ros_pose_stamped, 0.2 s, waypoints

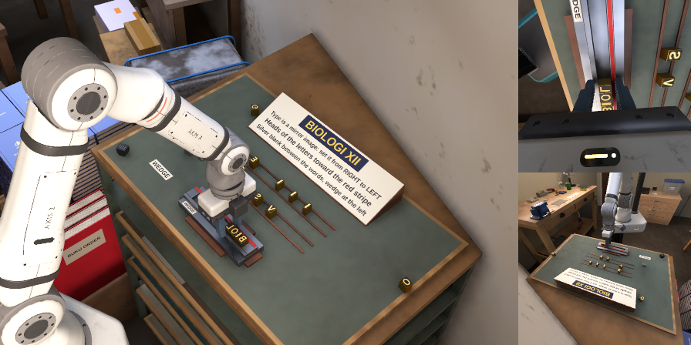R 442 -173 56, 1 0 -100, 91 -41 0, 32. Camera -234 -567 1092, 60 29 -75, 44 -90 0
pose: {position: {x: 0.4420, y: -0.1726, z: 0.0561}, orientation: {x: 0.840, y: 0.543, z: 0.004, w: 0.000}}
gripper: {position: 0.0320}

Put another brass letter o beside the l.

pose: {position: {x: 0.4422, y: -0.1723, z: 0.0566}, orientation: {x: 0.840, y: 0.543, z: 0.002, w: -0.001}}
